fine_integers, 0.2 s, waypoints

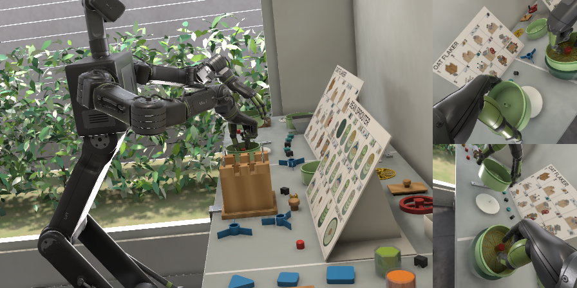R 470 -128 89, -1 1 -100, 64 77 0, 14, tips 15 26 124, 15 67 125, 6 44 74, -10 40 66, -21 40 59. L 488 102 136, -1 0 -100, -94 35 1, 96, tips 15 17 121, 21 -110 121, 4 -110 125, -12 -106 122, -28 -103 103. Base. Camera 542 -1903 583, -8 96 -26, 99 5 -13
47026,-12805,8899,-10734,-29446,-47,1386,1493,2634,12427,1514,6674,12528,641,4367,7405,-990,3996,6612,-2116,3950,5910,48832,10176,13598,17891,-25690,-100,9600,1473,1706,12062,2096,-11011,12116,405,-10959,12453,-1236,-10617,12212,-2836,-10284,10295,0,0,0

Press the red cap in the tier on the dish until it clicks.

47057,-12792,8125,-10738,-29454,-66,1397,1498,2660,12401,1458,6756,12528,635,4363,7374,-992,3997,6610,-2084,3954,5900,48810,10169,13614,17887,-25689,-86,9600,1254,1028,12227,2019,-10521,12289,545,-10058,12573,-1206,-10285,12298,-2837,-10288,10292,13,-2,0
